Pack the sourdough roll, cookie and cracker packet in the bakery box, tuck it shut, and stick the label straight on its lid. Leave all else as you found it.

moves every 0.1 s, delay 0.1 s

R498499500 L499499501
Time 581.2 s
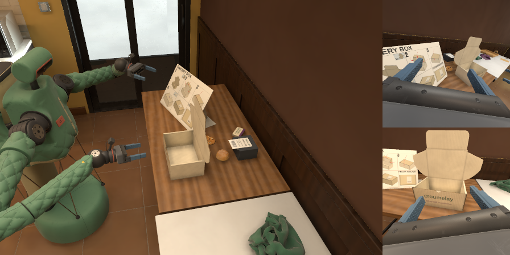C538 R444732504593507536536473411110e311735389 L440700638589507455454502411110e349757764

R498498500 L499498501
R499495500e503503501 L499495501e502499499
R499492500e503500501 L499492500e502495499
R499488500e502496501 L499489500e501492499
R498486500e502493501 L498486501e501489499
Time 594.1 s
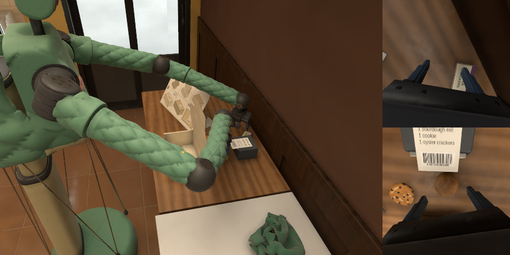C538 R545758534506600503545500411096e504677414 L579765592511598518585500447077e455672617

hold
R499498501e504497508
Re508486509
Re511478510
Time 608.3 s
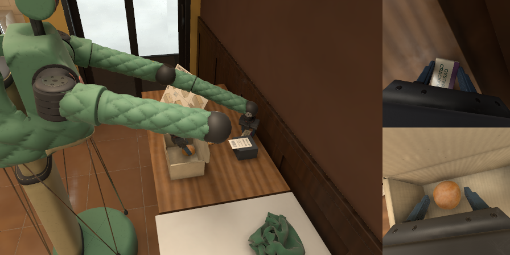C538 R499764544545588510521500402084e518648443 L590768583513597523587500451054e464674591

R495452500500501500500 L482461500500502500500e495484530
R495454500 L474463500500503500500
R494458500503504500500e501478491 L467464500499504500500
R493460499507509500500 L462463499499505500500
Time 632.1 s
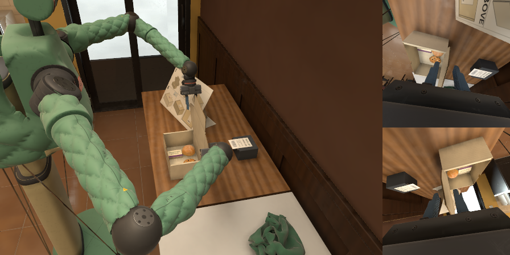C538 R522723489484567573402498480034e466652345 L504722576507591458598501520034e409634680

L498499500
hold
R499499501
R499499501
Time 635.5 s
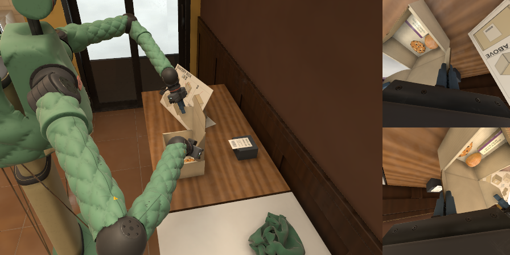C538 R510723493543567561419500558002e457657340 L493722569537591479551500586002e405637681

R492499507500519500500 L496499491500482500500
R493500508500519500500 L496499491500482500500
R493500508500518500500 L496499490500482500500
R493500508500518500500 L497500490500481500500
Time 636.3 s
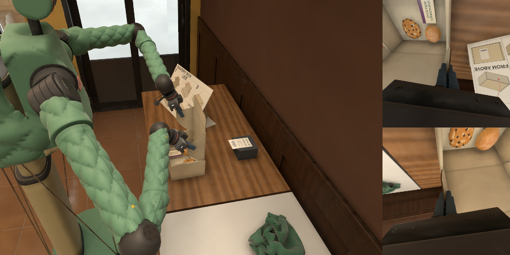C538 R506723499570567525466500594002e464690362 L491722560542591503492500600003e419650671

R495500510500518499500 L500499491500482499500e519512483
R493501507501514496500 L497501492501486496500
R491504503502508492500 L493504494502492492500
R489506500503504488500 L488506495503496488500
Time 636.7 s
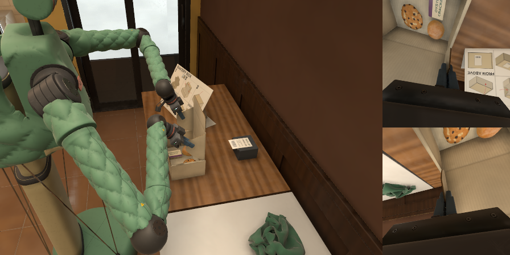C538 R504724503577564509489499599002e465703373 L491723557544589514469500595002e424655665

R486508498503501486500 L486509497503499486500
R486509498503500485500 L486510498503500485500e494517499
R488510498503500484500 L487511498504500484500e495517499
R489511498503501485500 L488512498504500485500e496519497
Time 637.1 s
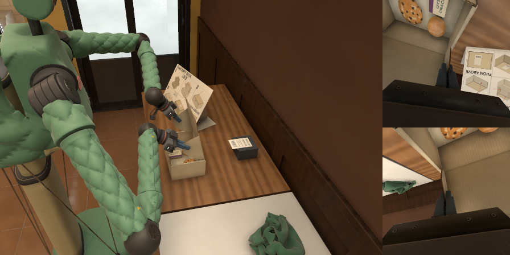C538 R500727502587548510491497600002e460706371 L487726555559578518468503595002e423660665

R490511498502501485500 L489513498503500485500e495521496
R490511499502500485500 L490514499503500485500e495521495
R490511499503500486500 L490513499503500486500e496520494
R492509499502501488500 L491511499502500488500e497516495
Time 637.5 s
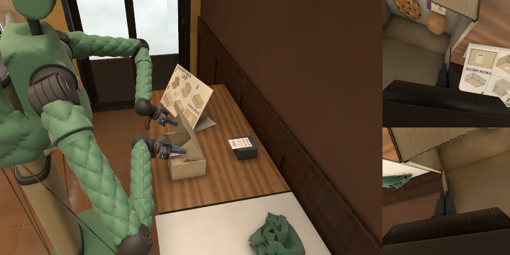C538 R496732501596526511490494599002e454710370 L483732555576561522469505595002e421669663

R494507499501501492500 L493508499502500492500
R497503500500500496500 L496505500501500496500
R499500500500500499500
hold
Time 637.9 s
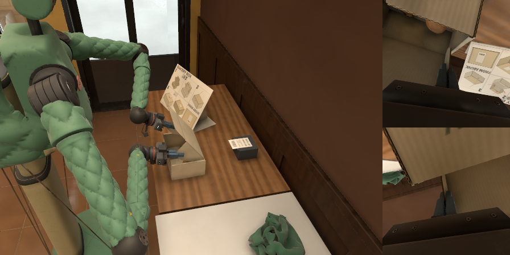C538 R493736501598512512489493599002e450713370 L480735554584550523469507595002e420674661

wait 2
L499500500499500500540
L499500500499500500540
L498500500500500501540
L499499501500500500540
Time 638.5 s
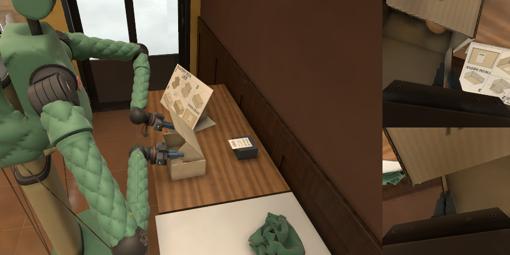C538 R494736501598513512489493599002e450713370 L480736554584550523469507595021e420674661

L499499501500500500529
hold
L498498500
L493495499
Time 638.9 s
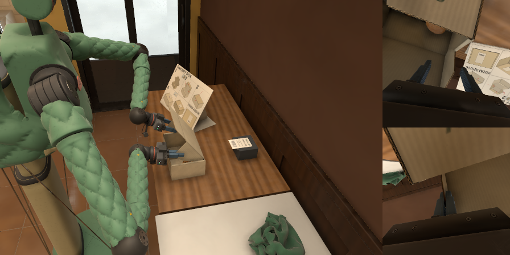C538 R493736501598514512489493599002e451713370 L480736554583550523469507595071e420674661

L486491497
L479485495501501501500e501496501
L477480494503503503500e504491501
L482475497507507509500e508476504
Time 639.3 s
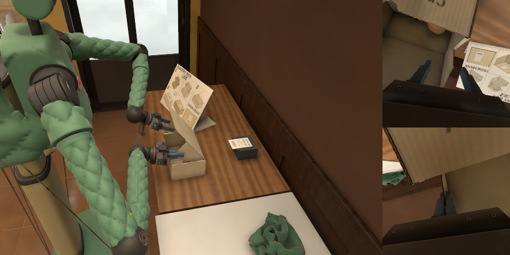C538 R493736501598514512489493599002e450712370 L475732553583550523470506595071e420674661

L490472502512511516500e512459508
L496467505516515521500e514443510
L499466507517518524500e512435509
L499463506516521525500e508428511
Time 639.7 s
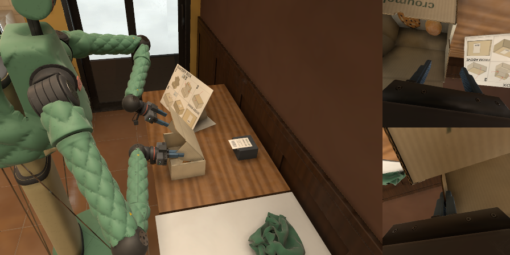C538 R493736501598514512489493599002e451713370 L470721553575563520486485598071e425659664

L497463505513522524500e501430512
L497463503510524523500e495434510
Re502501503 L497463500507527523500e490437510
L500467496503526521500
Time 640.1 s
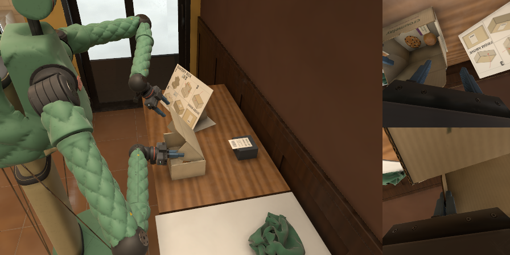C538 R494736501598513512489493599002e451713370 L470706555555582514527467590071e426629668

L505469494500526520500
L512473490497526518500
L519477487495525515500
L528482486493523511500
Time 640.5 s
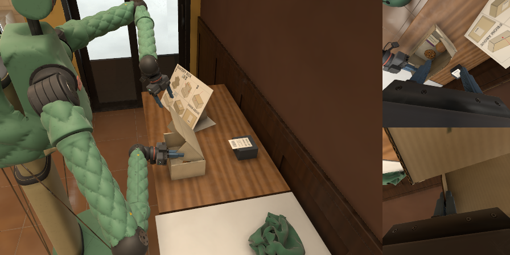C538 R493736501598514512489493599002e451712370 L472694552531595499567478571071e422611670

L534489485491523509500
L534503486489523505500
L532515487487523502500
L519525489488520499500e503536501
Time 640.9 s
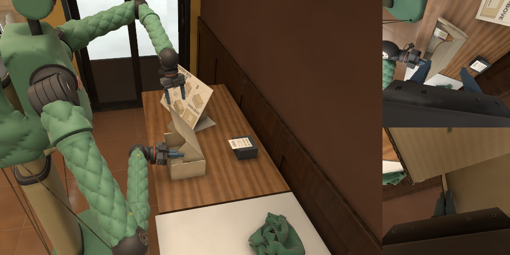C538 R494736501598514512489493599002e451712370 L486690545514597479590496544071e425612668

L504526491490515497500e500532501
L490522493494509498500
L481516495
L479515496
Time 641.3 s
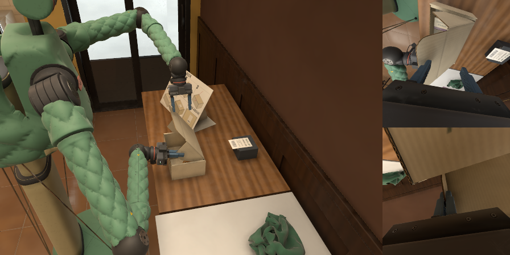C538 R494736501598513512489493599002e451712370 L490701541508593463597500523071e425625669

L481520496
L486524497
L490526498e502515498
L495527500e503514497
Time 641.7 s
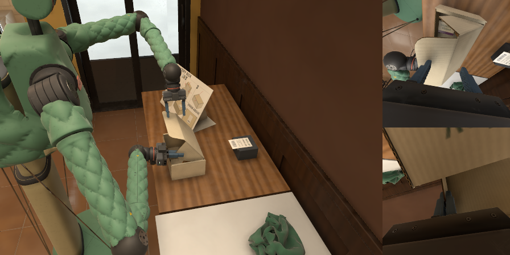C538 R493736501599511512488493599002e450712370 L483708539508593463597500522071e424630670

L499527501
L504527503
L508525504
L509519504
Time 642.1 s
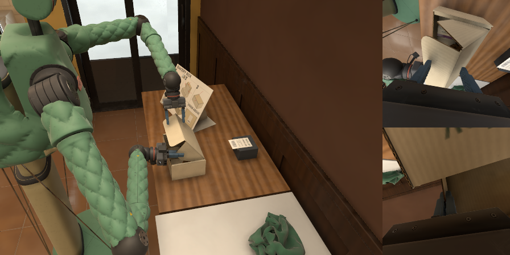C538 R493736501599512512488493599002e451713370 L483719539508592463597500522071e425636669

L508513503
L505508502
hold
hold
